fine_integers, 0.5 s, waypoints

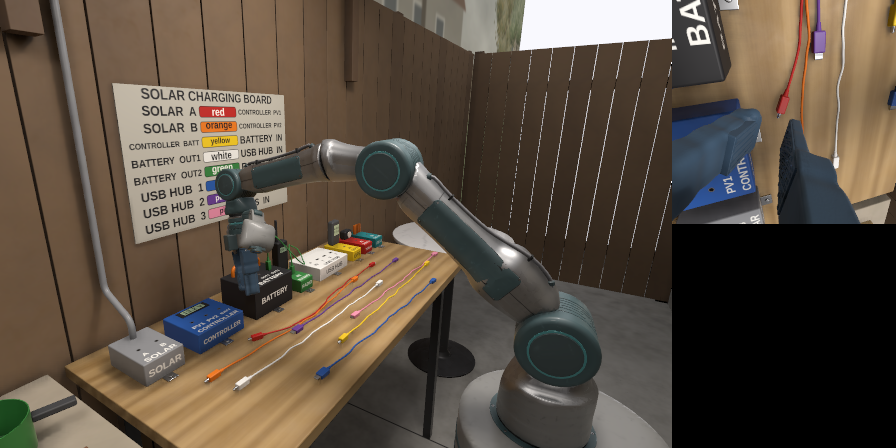R 629 198 119, -24 8 -97, -94 22 25, 22. Base. Camera -77 686 513, 64 -72 -27, -74 -67 0
62913,19781,11898,18543,-23399,-3208,2160,0,0,0

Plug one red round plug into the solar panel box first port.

62921,19664,11925,18529,-23392,-3241,2160,-428,2416,-1
